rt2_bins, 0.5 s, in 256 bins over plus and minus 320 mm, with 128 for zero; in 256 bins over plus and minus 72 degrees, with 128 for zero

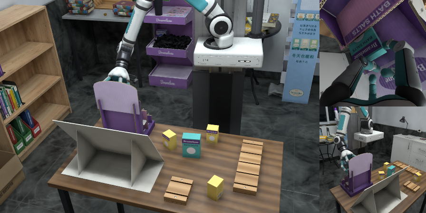R 367 -468 206, 74 -8 -67, 66 -8 75, 31, tips 0 17 125, 45 -13 148, 16 22 108, -16 21 108, -45 -12 148. Base. Camera 1665 83 1035, -81 -21 -54, -21 98 -6

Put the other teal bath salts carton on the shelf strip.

0 128 128 128 128 128 128 205 128 128 128 140 125 129 128 128 128 128 128 128 116 125 129 128 128 128
